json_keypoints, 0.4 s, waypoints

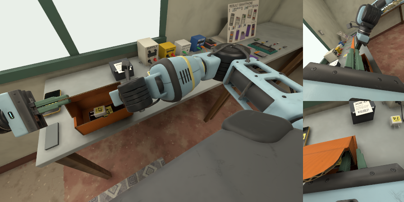R 546 -93 113, 76 1 -65, 1 -100 1, 18. L 511 84 202, -2 -100 0, -72 1 -69, 2. Base. Camera 203 -37 448, 56 -31 -77, -48 -88 0
{"right": {"points": [454.4, -93.2, 191.3, 545.4, -73.8, 113.3, 545.9, -111.4, 113.6]}, "left": {"points": [512.3, 203.8, 201.7, 502.4, 83.9, 194.3, 518.6, 83.7, 209.7]}, "base": [0.0, 0.0, 0.000]}

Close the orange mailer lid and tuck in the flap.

{"right": {"points": [415.5, -111.3, 223.4, 506.8, -92.9, 145.4, 507.3, -130.4, 146.2]}, "left": {"points": [504.8, 204.1, 191.8, 496.0, 84.2, 182.7, 510.1, 84.0, 201.7]}, "base": [0.2, -0.2, 0.000]}
